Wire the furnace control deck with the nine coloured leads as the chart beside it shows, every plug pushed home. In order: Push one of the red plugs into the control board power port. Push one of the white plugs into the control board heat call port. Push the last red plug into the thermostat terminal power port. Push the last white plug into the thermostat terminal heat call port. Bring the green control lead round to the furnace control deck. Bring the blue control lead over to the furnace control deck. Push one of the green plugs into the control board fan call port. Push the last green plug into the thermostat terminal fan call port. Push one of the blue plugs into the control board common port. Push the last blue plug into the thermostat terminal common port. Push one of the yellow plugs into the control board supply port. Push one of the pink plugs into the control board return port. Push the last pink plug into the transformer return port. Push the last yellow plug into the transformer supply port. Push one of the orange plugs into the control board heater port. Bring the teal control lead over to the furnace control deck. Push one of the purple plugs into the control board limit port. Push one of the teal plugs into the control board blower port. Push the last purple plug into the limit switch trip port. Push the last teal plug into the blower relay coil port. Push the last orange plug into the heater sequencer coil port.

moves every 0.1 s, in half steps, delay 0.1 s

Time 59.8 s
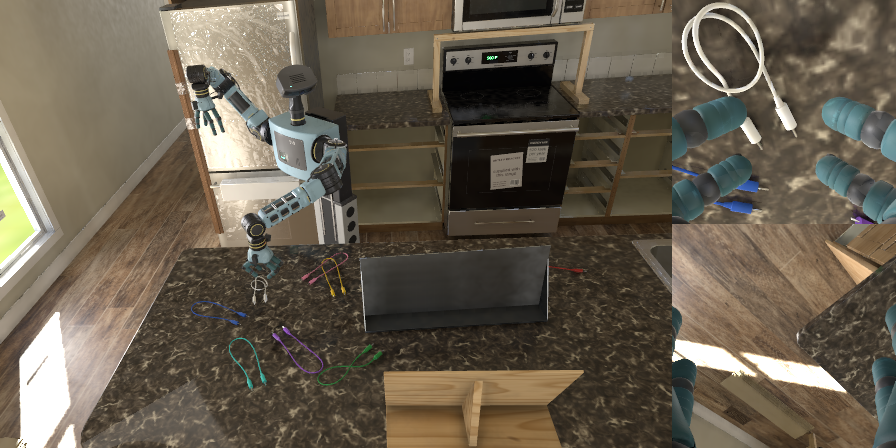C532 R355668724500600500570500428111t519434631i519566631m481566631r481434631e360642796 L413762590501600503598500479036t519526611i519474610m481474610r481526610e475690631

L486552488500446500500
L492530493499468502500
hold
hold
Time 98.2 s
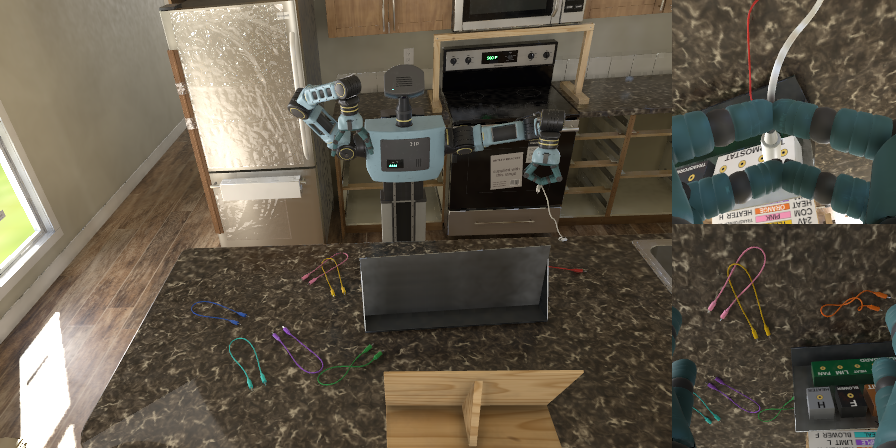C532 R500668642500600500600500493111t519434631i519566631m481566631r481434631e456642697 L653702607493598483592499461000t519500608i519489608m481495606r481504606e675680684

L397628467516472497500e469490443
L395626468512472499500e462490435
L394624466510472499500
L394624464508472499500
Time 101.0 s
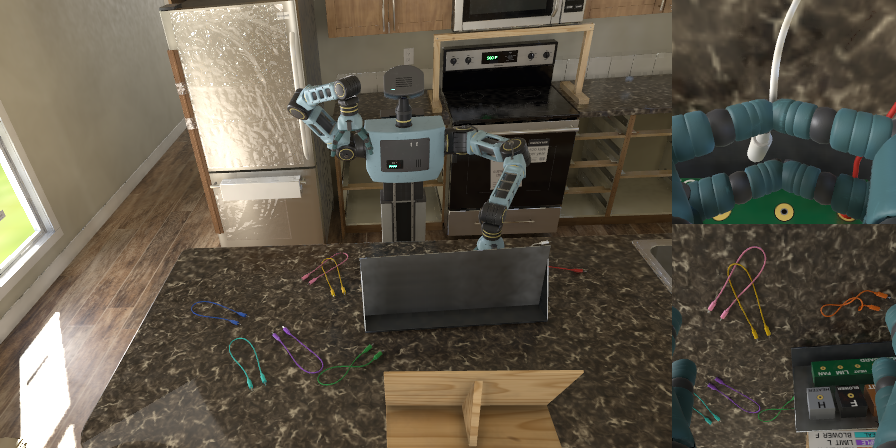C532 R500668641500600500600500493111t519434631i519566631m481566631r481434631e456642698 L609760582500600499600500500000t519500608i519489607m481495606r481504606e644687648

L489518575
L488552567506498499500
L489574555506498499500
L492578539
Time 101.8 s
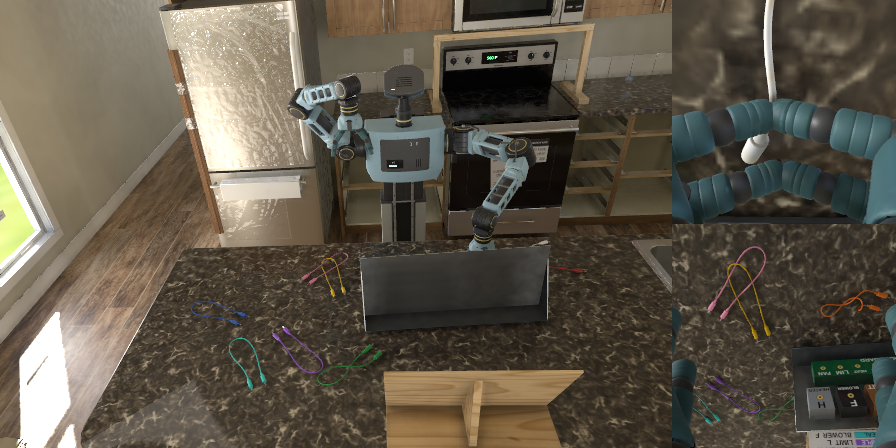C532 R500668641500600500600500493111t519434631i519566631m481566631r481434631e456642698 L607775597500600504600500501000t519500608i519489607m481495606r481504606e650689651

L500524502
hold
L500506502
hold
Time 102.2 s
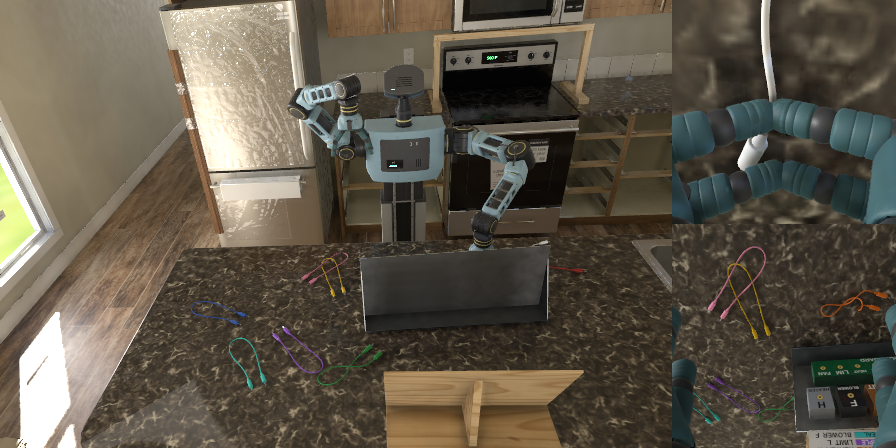C532 R500668642500600500600500493111t519434631i519566631m481566631r481434631e456642698 L607779597500600504600500501000t519500608i519489607m481495606r481504606e649691650

hold
hold
hold
hold
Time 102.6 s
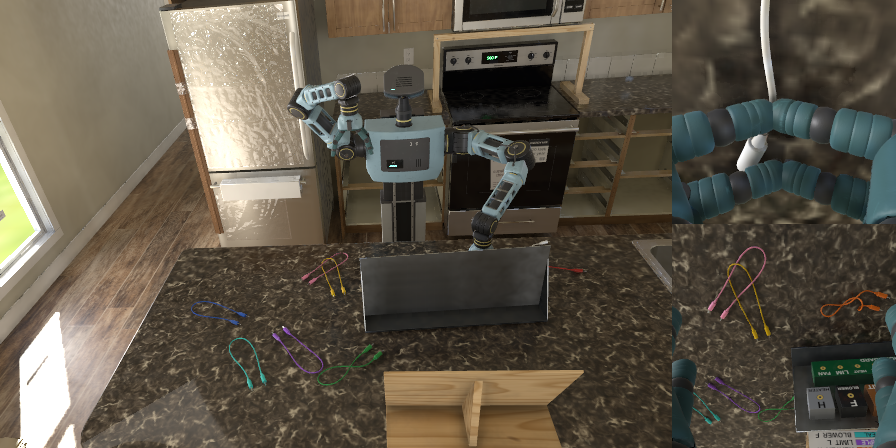C532 R500668642500600500600500493111t519434631i519566631m481566631r481434631e456642698 L607779597500600504600500501000t519500608i519489607m481495606r481504606e649691650

Lt500496494i500512490m500509492r500492493
Lt500512500i500498499m500493501r500508501
Lt500520502i500486503m500481504r500520505
Lt500523503i500483504m500480504r500521505
Lt500517502i500486503r500516503
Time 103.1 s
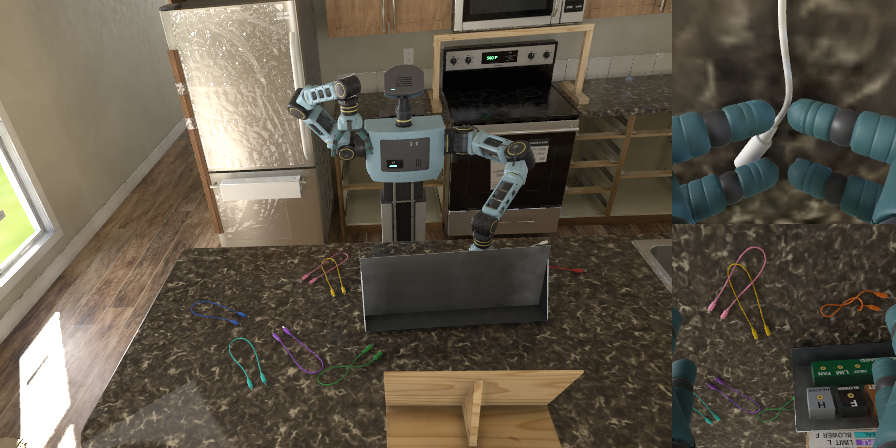C532 R500668642500600500600500493111t519434631i519566631m481566631r481434631e456642698 L607779597500600504600500501013t519514609i519484608m481485608r481514608e649691650

Li500493501r500508501
Lt500503500m500495501
hold
Lm500497501
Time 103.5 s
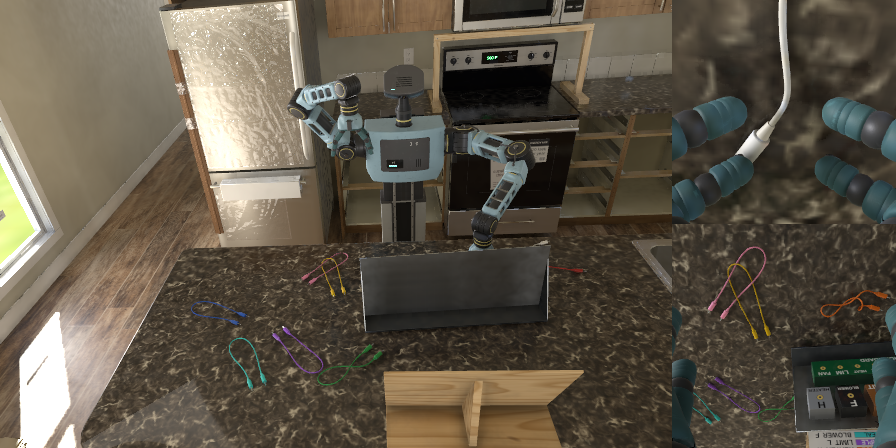C532 R500668642500600500600500493111t519434631i519566631m481566631r481434631e456642698 L607779597500600503600500501035t519526610i519474610m481475610r481526610e650691650

L500498502
L500496502
L498488502
L499468508
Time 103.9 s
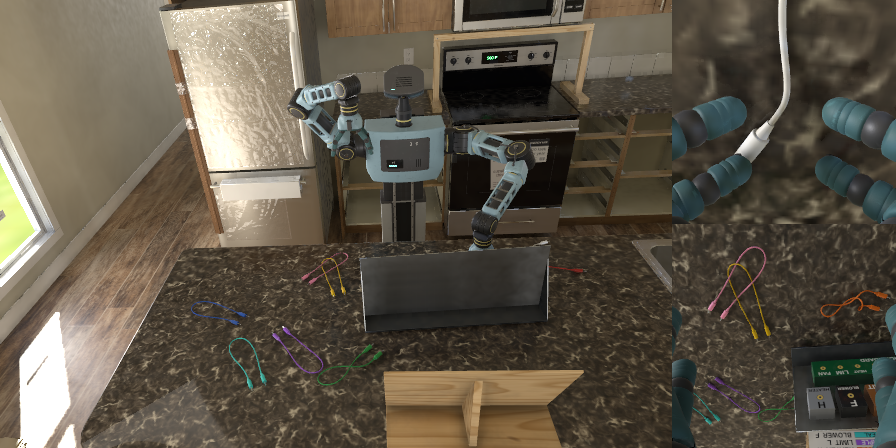C532 R500668642500600500600500493111t519434631i519566631m481566631r481434631e456642698 L607779597500600503600500501036t519526610i519474610m481474610r481526610e650691650

L500446518m500499500
L499424532m500500499
L500412544
L500420544
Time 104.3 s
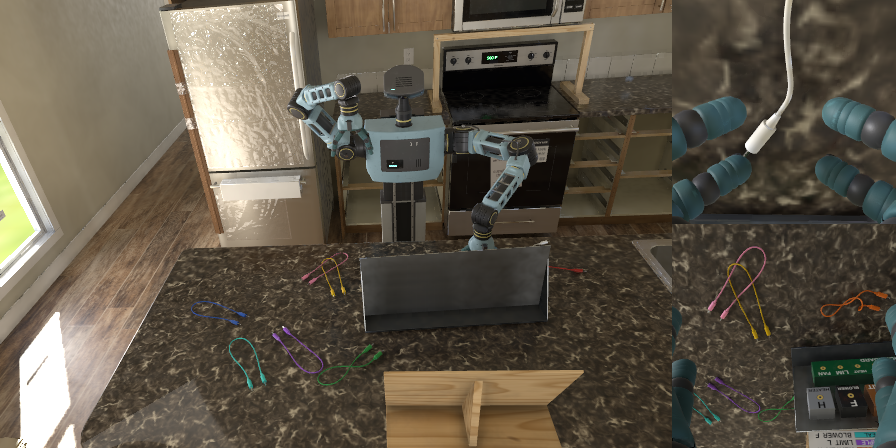C532 R500668641500600500600500493111t519434631i519566631m481566631r481434631e456642698 L607770600500600503600500501036t519526610i519474610m481474610r481526610e652688652

L500438540
L498462526m500500501
hold
L499492506
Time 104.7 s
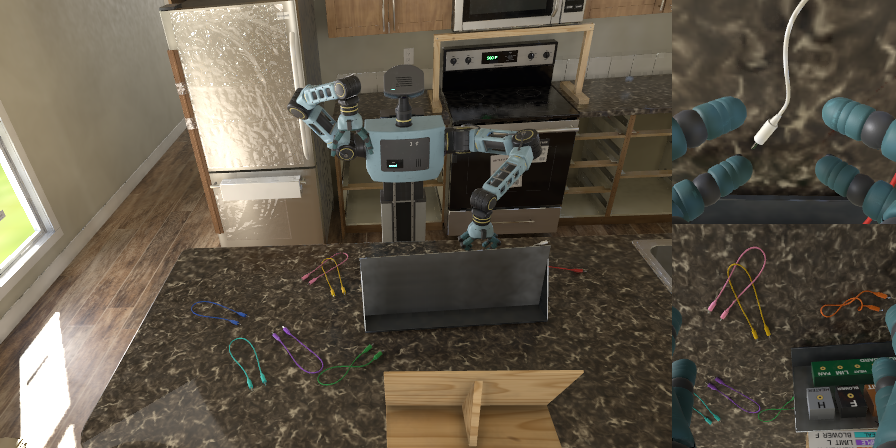C532 R500668642500600500600500493111t519434631i519566631m481566631r481434631e456642698 L607761606500600503600500501036t519526610i519474610m481474610r481526610e657684657

L500496504
hold
hold
hold
hold
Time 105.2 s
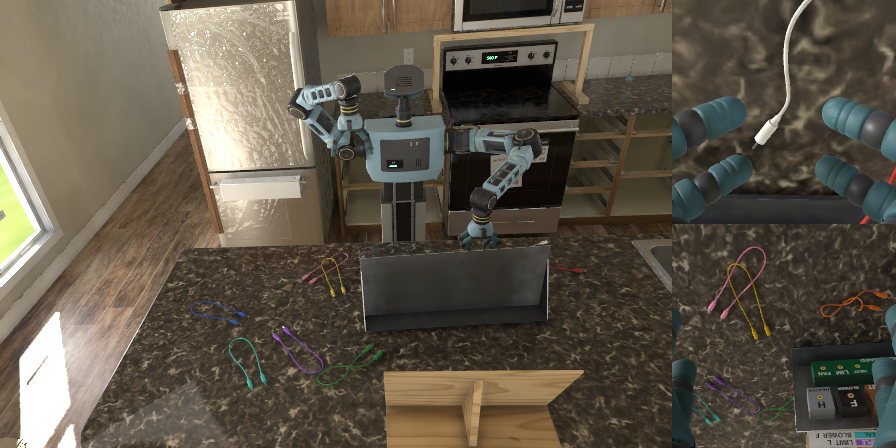C532 R500668642500600500600500493111t519434631i519566631m481566631r481434631e456642698 L607760606500600503600500501036t519526610i519474610m481474611r481526610e657683657

L500506498500510500500e491498493
L499514492500522500500e487500489
L498528482500542500500
L498540474500558500500
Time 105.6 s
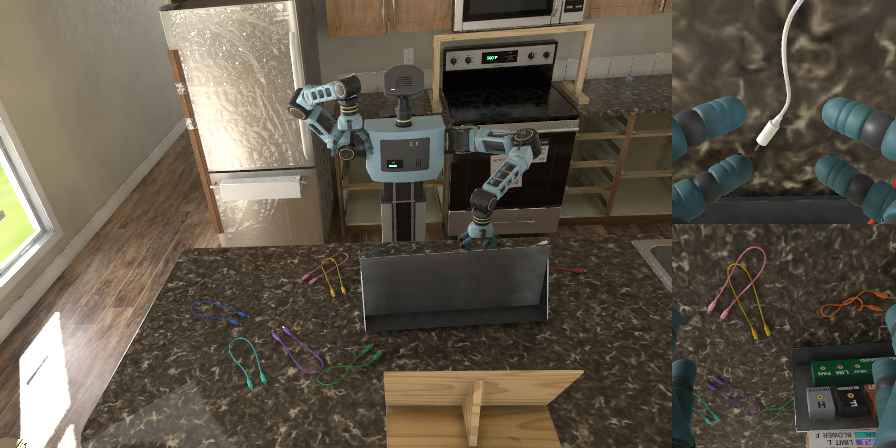C532 R500668642500600500600500493111t519434631i519566631m481566631r481434631e456642698 L607762605500600504600500494036t519526610i519474610m481474611r481526610e656683657

L497550468500570500500
L497552466498574500500
L497544470498562500500
L498532478498548500500
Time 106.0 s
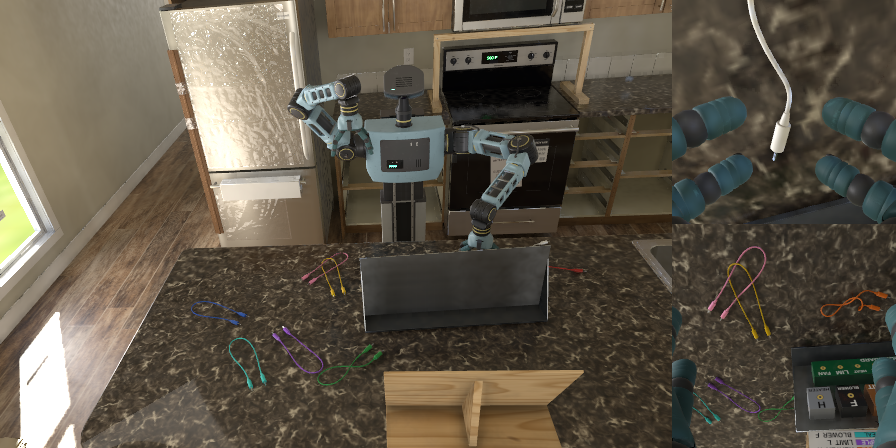C532 R500668641500600500600500493111t519434631i519566631m481566631r481434631e456642698 L606770600501600504591500458036t519526610i519474610m481474611r481526610e652687653

L499518488498528500500
hold
L500502498498506500500
hold
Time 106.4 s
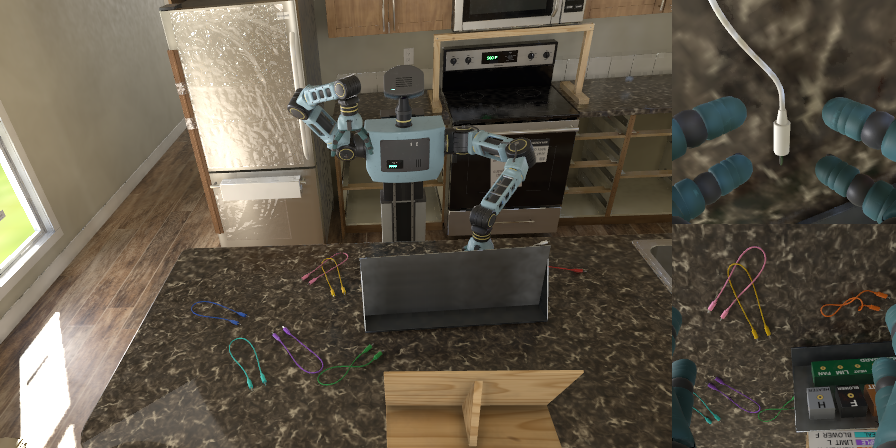C532 R500668642500600500600500493111t519434631i519566631m481566631r481434631e456642698 L606773597502600503583500444036t519526610i519474610m481474611r481526610e650689651

hold
hold
L498518502t500496499i500504499m500503499r500496499
L496536504
L496550504
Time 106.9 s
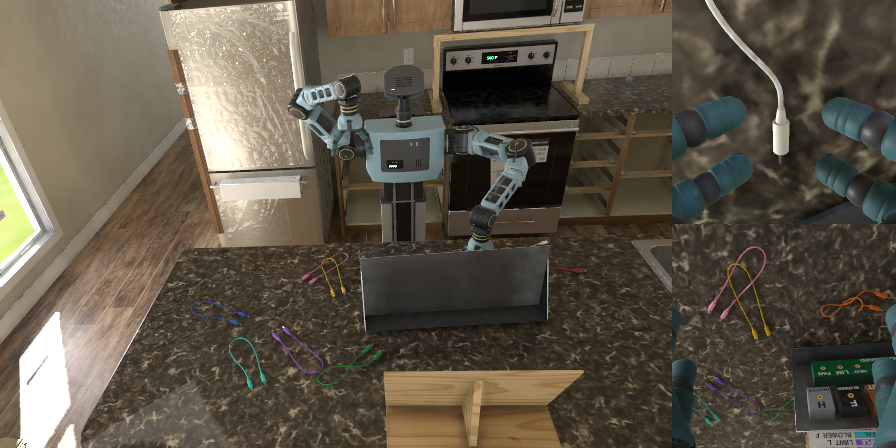C532 R500668642500600500600500493111t519434631i519566631m481566631r481434631e456642698 L606773597502600503582500443035t519525610i519475610m481475611r481525610e650690651

L498552502t500494499i500506499m500504499r500494499
L498544502m500506500
L500532502t500495500i500505500m500506500r500495500
L500520504t500495500i500505500m500505500r500495500
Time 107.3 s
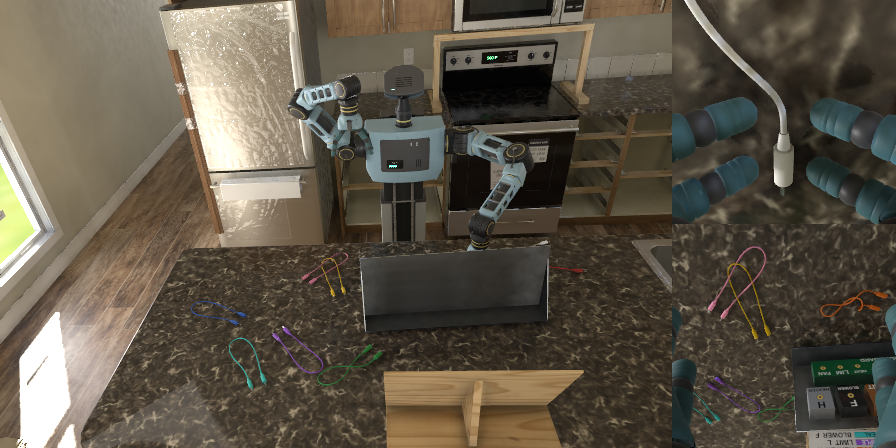C532 R500668641500600500600500493111t519434631i519566631m481566631r481434631e456642698 L605781597502600503582500443022t519519609i519480609m481479610r481520609e648693649

Lt500495500i500505500m500505500r500495500
Lt500495500i500505500m500504501r500496501
Lt500495500i500505500m500504501r500496501
Lt500496501i500504501m500504502r500496502
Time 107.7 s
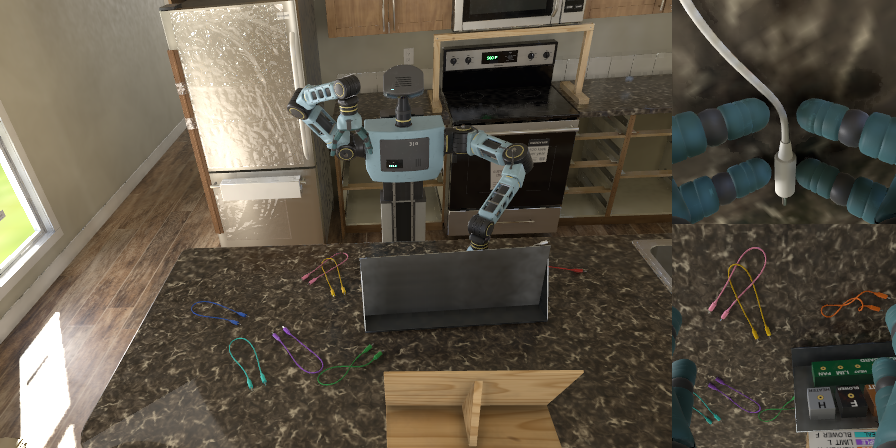C532 R499668642500600500600500493111t519434631i519566631m481566631r481434631e456642697 L605783597502600502582500443011t519513609i519486609m481486608r481514608e648694649

Lt500496501i500504501m500498502r500501502
Lt500496501i500504501
Lt500495500i500505500
Lt500495500
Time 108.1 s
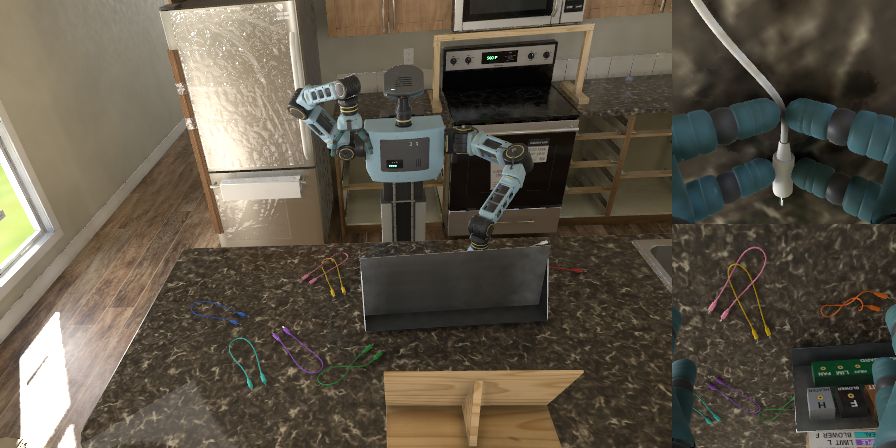C532 R500668642500600500600500493111t519434631i519566631m481566631r481434631e456642697 L605783597501600502582500443001t519508609i519491609m481488608r481512608e648694649

Lt500495500i500505500
Lt500498498i500505497m500504499r500496499
Lt500493493i500513490m500513492r500488492
Lt500488488i500519481m500519484r500481484
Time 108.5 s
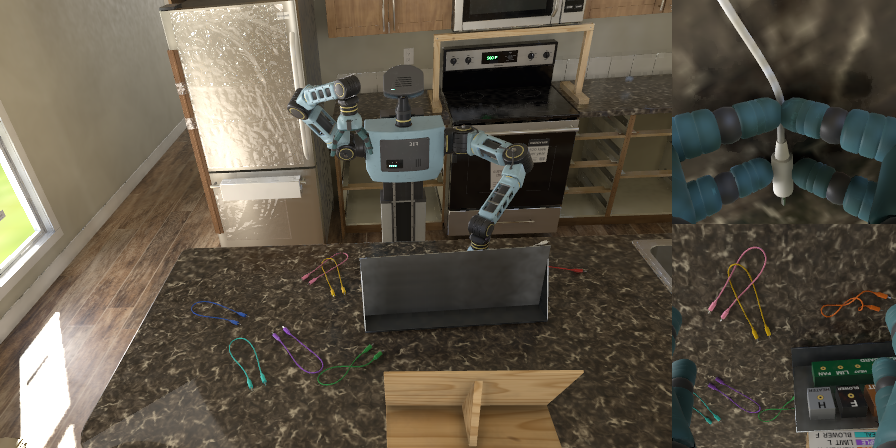C532 R500668642500600500600500493111t519434631i519566631m481566631r481434631e456642697 L605783597502600502582500443000t519505609i519492609m481487608r481512608e648694649

Lt500487488i500520481m500519484r500481484
hold
Lr500483485
hold
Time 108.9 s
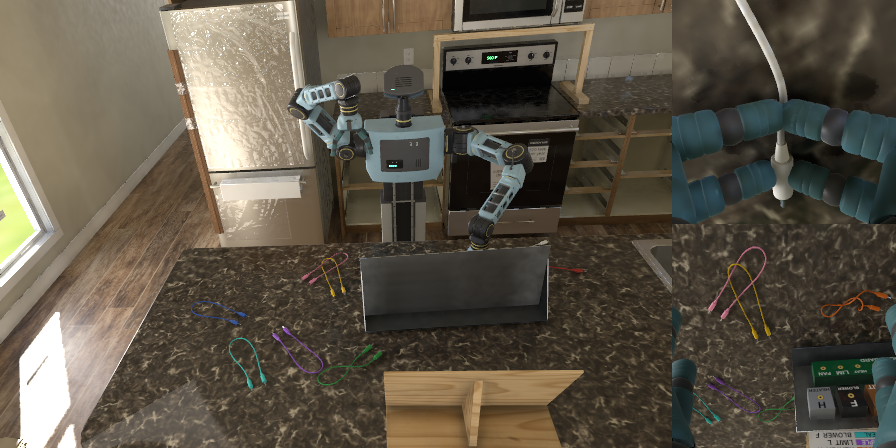C532 R500668642500600500600500493111t519434631i519566631m481566631r481434631e456642697 L605783597502600502582500443000t519505608i519493607m481489606r481509606e648694649

hold
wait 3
L502500502
L504488502502494500500
L506466497500482500500
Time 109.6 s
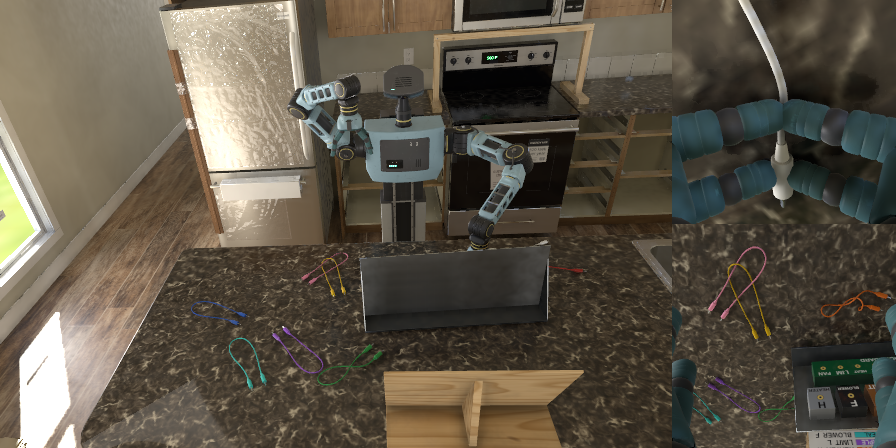C532 R500668642500600500600500493111t519434631i519566631m481566631r481434631e456642697 L605783597502600502582500443000t519505608i519493607m481489606r481509606e648694649

L509438491498466500500
L513408485498444500500e509458509
L516394476498428500500e507452511
L516404458496424500500
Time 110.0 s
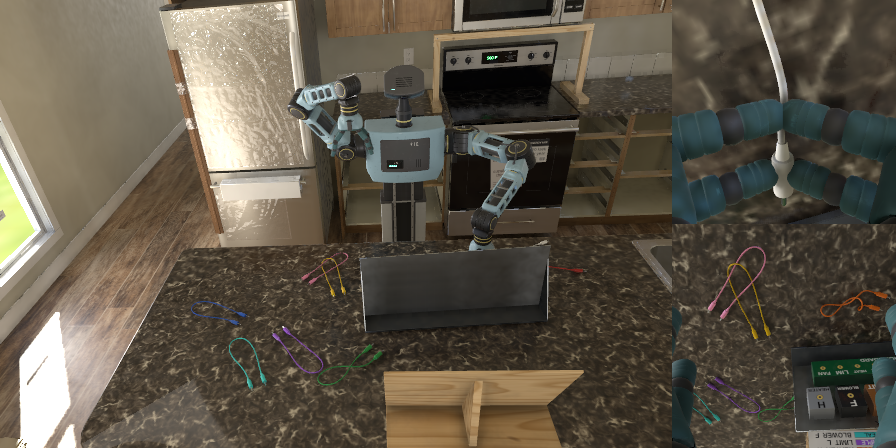C532 R500668642500600500600500493111t519434631i519566631m481566631r481434631e456642698 L607773595501600502592500462000t519505608i519493607m481490607r481510606e650691651

L515428442498432500500
L510464431498450500500
L505494429498468500500
L503512442
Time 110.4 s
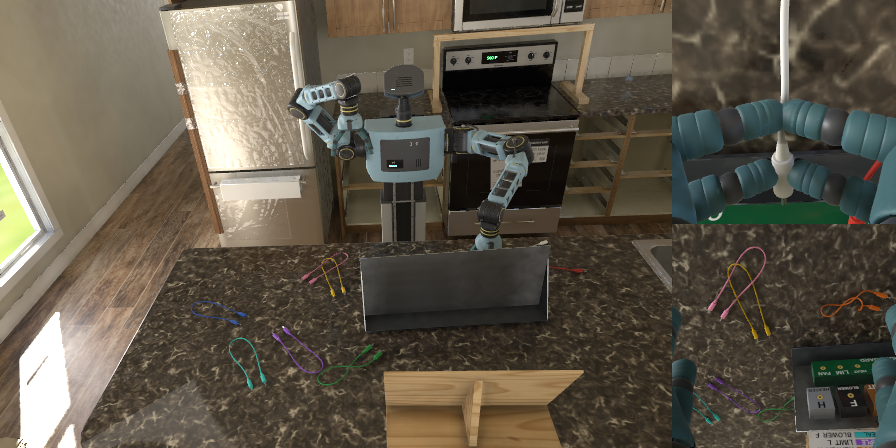C532 R500668642500600500600500493111t519434631i519566631m481566631r481434631e456642698 L609763586500600501600500496000t519505608i519494607m481490607r481510606e648686650

L500514460
L500510478
L501506492
hold
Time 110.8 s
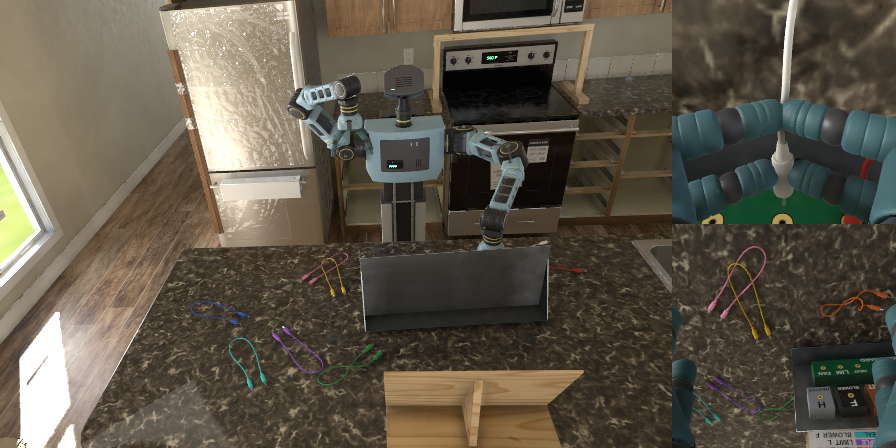C532 R500668641500600500600500493111t519434631i519566631m481566631r481434631e456642698 L609765579500600501600500501000t519505608i519494607m481490607r481510606e642689646

hold
hold
L501500484498504498500
L501500468496506498500
L501502466
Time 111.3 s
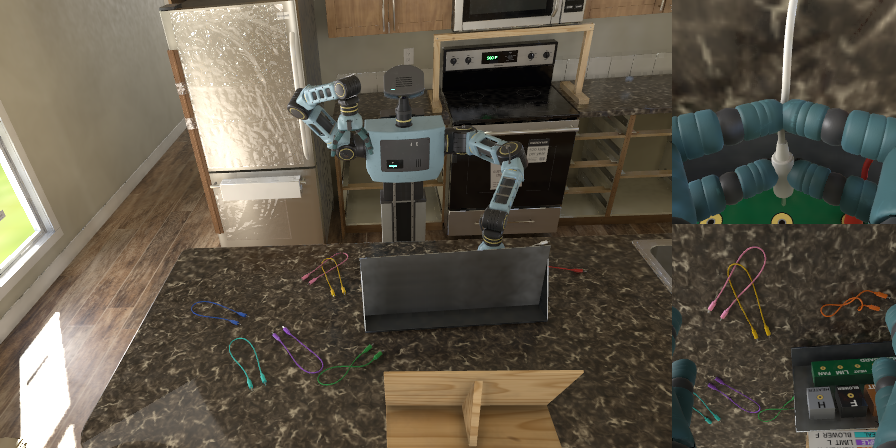C532 R500668642500600500600500493111t519434631i519566631m481566631r481434631e456642698 L610765578500600500600500500000t519505608i519494607m481490607r481510606e641689646

L500504474496504500500
L500506482
L499506486
L501504486
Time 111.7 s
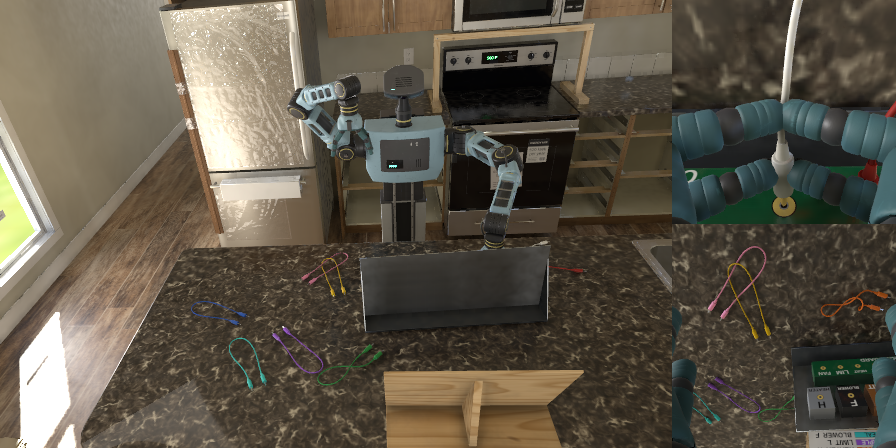C532 R500668641500600500600500493111t519434631i519566631m481566631r481434631e456642698 L610766573500600499600500498000t519505608i519494607m481490607r481510606e636692644

L499500486
L501496486
L501496484
L500496482
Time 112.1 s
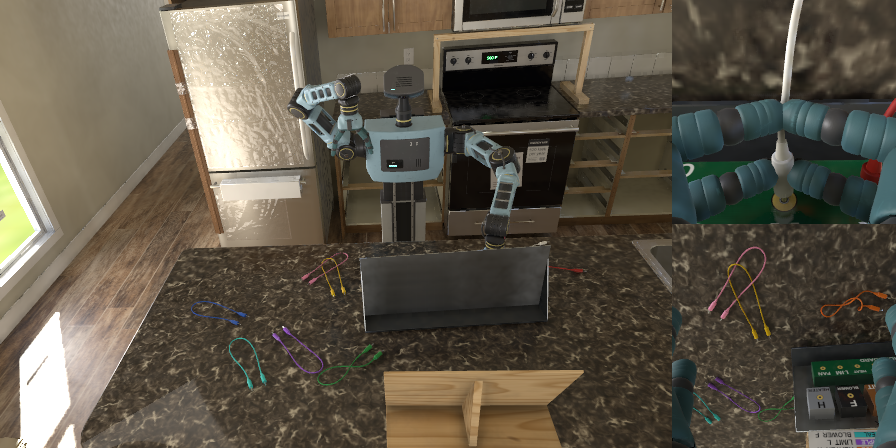C532 R500668642500600500600500493111t519434631i519566631m481566631r481434631e456642698 L610766571500600498600500498000t519505608i519494607m481490607r481510606e634693643

L500498482
L500498480
L500500478
hold
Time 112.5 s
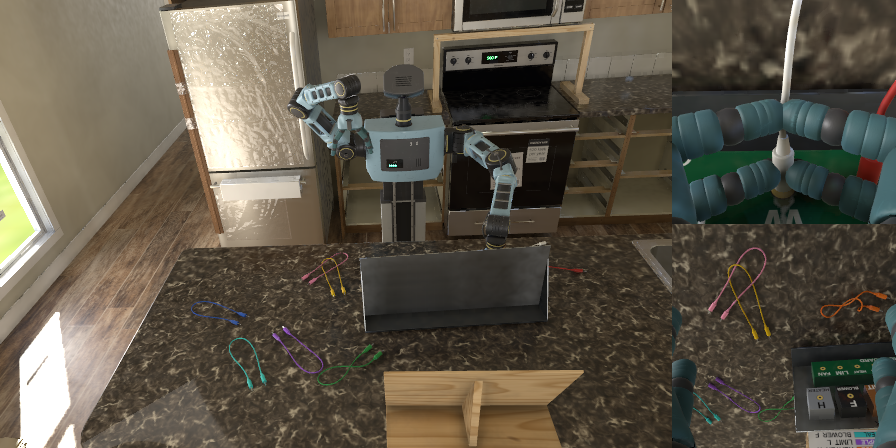C532 R500668642500600500600500493111t519434631i519566631m481566631r481434631e456642697 L610765569500600498600500498000t519505608i519494607m481491606r481509606e630695641

hold
L501502492r500483485
L502502498
L500502502
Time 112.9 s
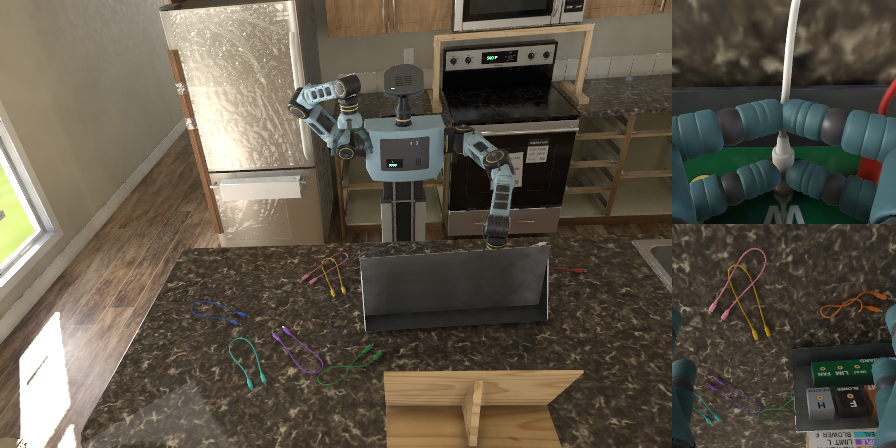C532 R500668643500600500600500493111t519434631i519566631m481566631r481434631e456642697 L610765568500600497600500498000t519505608i519494607m481491606r481509606e629695641

L500502504
L501502506
hold
hold
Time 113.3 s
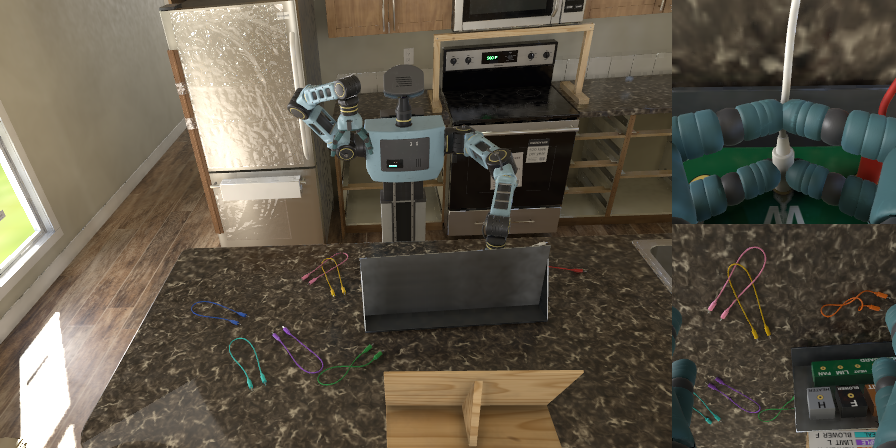C532 R500668642500600500600500493111t519434631i519566631m481566631r481434631e456642697 L610765569500600497600500498000t519505608i519494607m481491606r481509606e631694642

hold
hold
hold
L500498502500500500500
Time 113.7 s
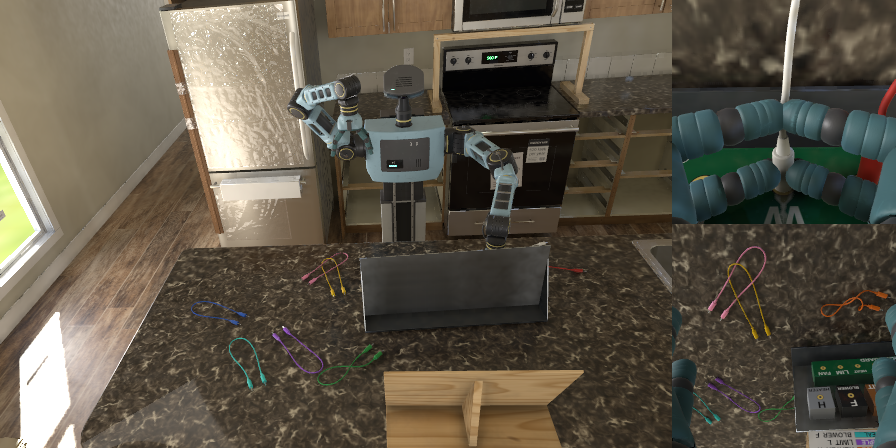C532 R500668642500600500600500493111t519434631i519566631m481566631r481434631e456642697 L610765569500600497600500498000t519505608i519494607m481491606r481509606e632694642

hold
hold
hold
hold
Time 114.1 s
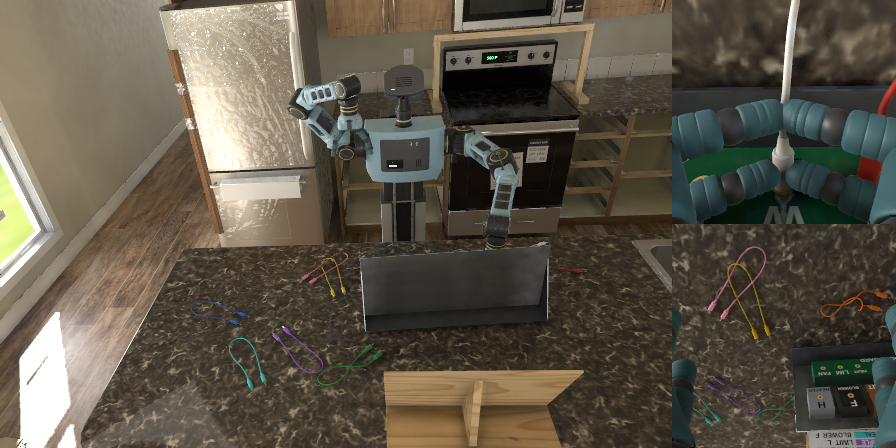C532 R500668642500600500600500493111t519434631i519566631m481566631r481434631e456642698 L610765569500600497600500498000t519505608i519494607m481491606r481509607e632694642

L500500504t500492493i500513488m500512490r500488490
L500502504502500500500t500506499i500498497m500499498r500501498
Lt500518502i500484502m500486503r500514503
Lt500518503i500480503m500483504r500518504
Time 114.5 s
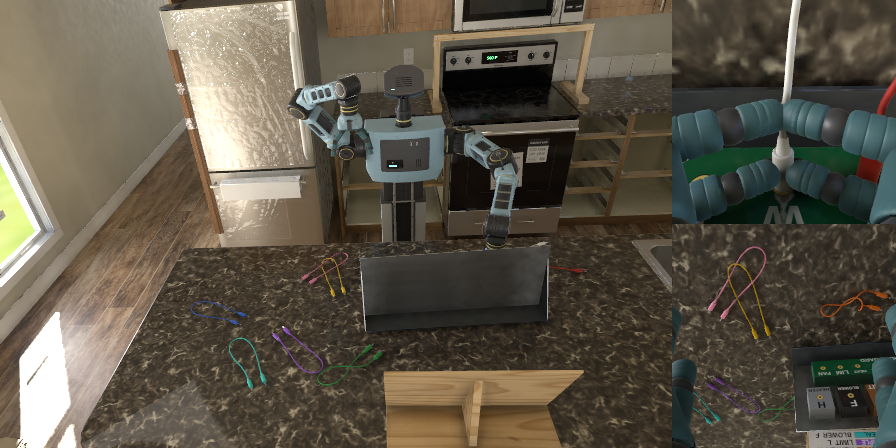C532 R500668642500600500600500493111t519434631i519566631m481566631r481434631e456642698 L610765569500600498600500498000t519506607i519493607m481490606r481509607e632694642

Lt500516503i500481504m500482505r500519504
Li500490502m500491502r500509502
Lt500503500m500497501
hold
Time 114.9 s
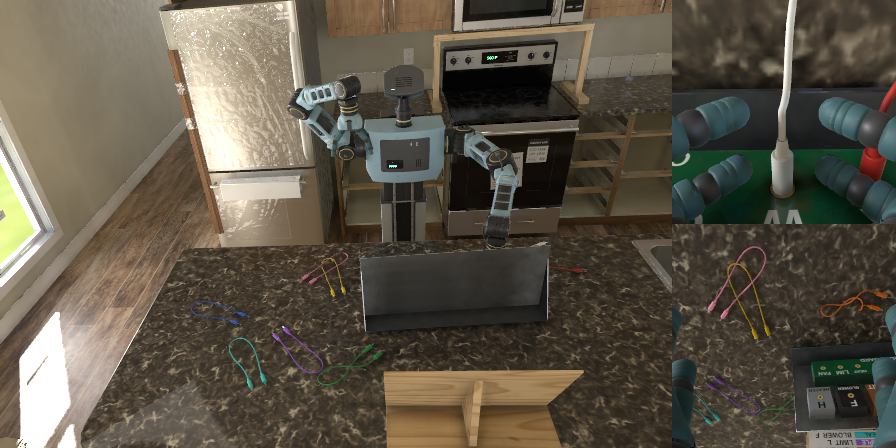C532 R500668641500600500600500493111t519434631i519566631m481566631r481434631e456642698 L610766569500600498600500498035t519525610i519474610m481474610r481526610e631694642

Lr500499500
L500498504r500499500
L501492508r500499500
L501482514r500501500
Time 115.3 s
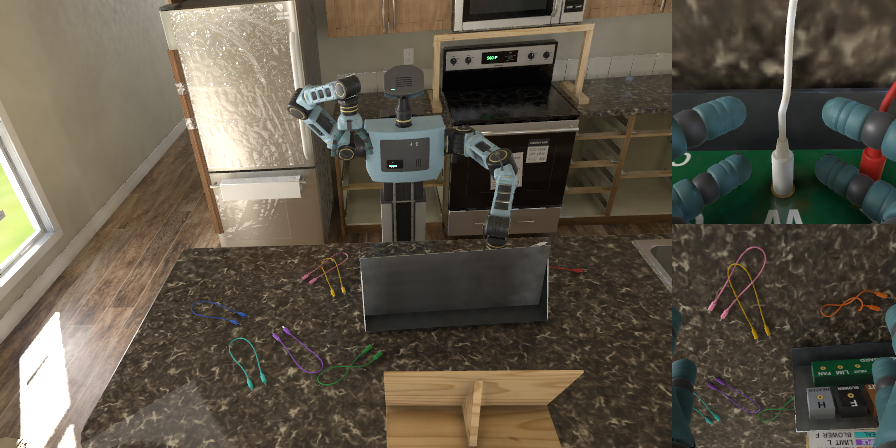C532 R500668642500600500600500493111t519434631i519566631m481566631r481434631e456642698 L610766569500600498600500498036t519526610i519474610m481474610r481525610e631694642

L505464528500498500500r500501500
L510448545500496500500
L529444558500486500500
L554450565502474500500
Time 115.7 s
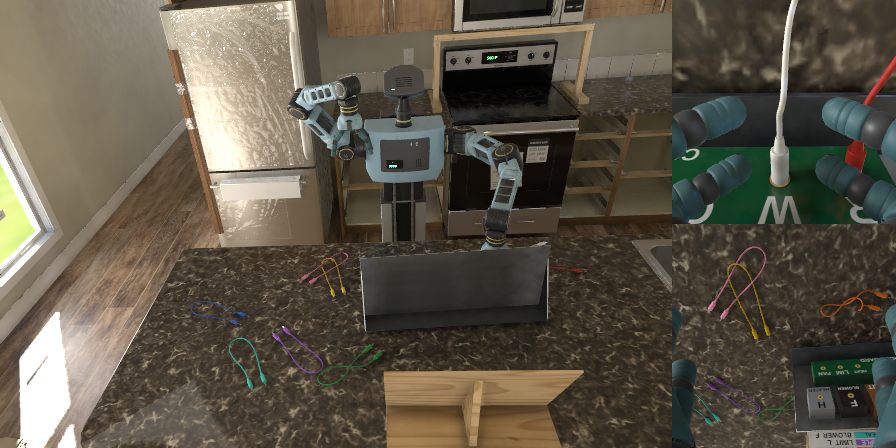C532 R500668641500600500600500493111t519434631i519566631m481566631r481434631e456642698 L611760573501600498600499499036t519526610i519474610m481474610r481526610e637690644

L588470562504456500500
L617490553504442502500
L639506545506432501500
L650516538506426501500
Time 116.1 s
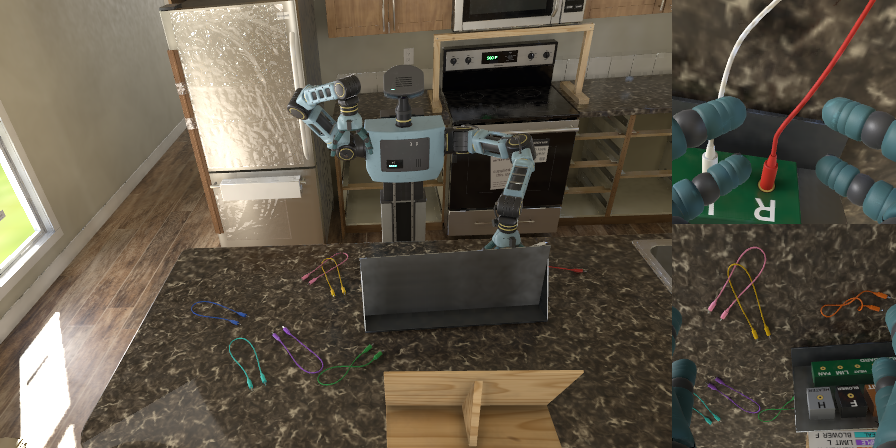C532 R500668642500600500600500493111t519434631i519566631m481566631r481434631e456642698 L625756582501600499597500523036t519526610i519474610m481474610r481526610e650685652

L656520534504422502500
L658522534504422500500
L658522532504422500500
L658520532504422500500e529518529
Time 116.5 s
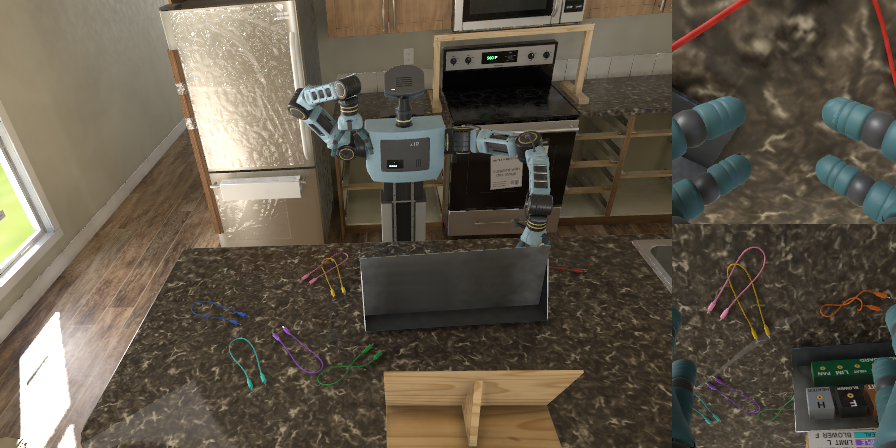C532 R500668642500600500600500493111t519434631i519566631m481566631r481434631e456642698 L650759587499600501579500561036t519526610i519474610m481474610r481526610e661687660

L655522530502424502500e520518516
L651526526502426500500
L633536524500436500500
L608546520500448500500
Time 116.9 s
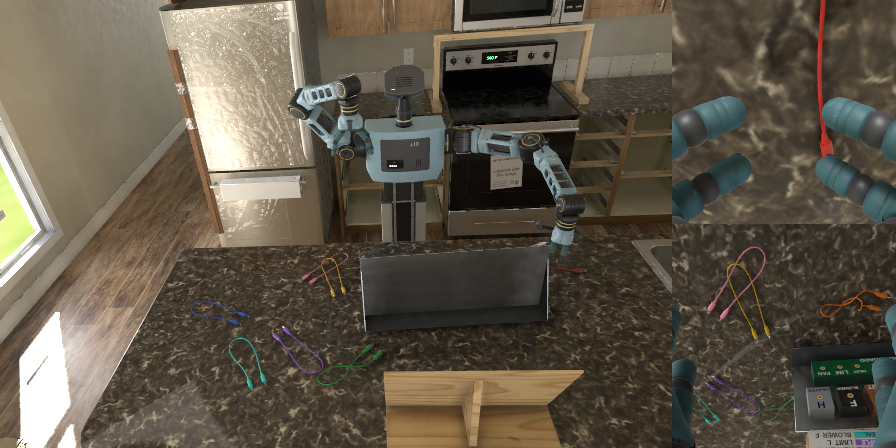C532 R500668642500600500600500493111t519434631i519566631m481566631r481434631e456642698 L674763591497600503547499588036t519526610i519474610m481474610r481526610e665690664

L574550513500464498500
L543548508500478498500
L518536504
hold
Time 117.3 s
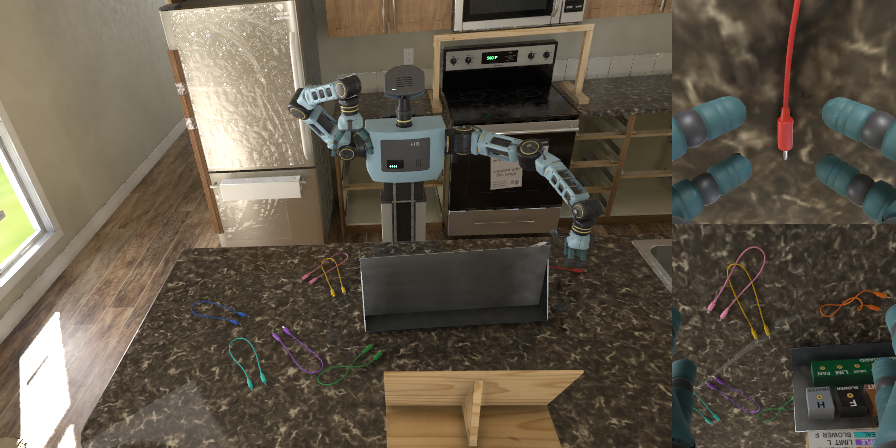C532 R500668642500600500600500493111t519434631i519566631m481566631r481434631e456642698 L686771593496600502528499596036t519526610i519474610m481474610r481526610e663696662

hold
hold
hold
hold
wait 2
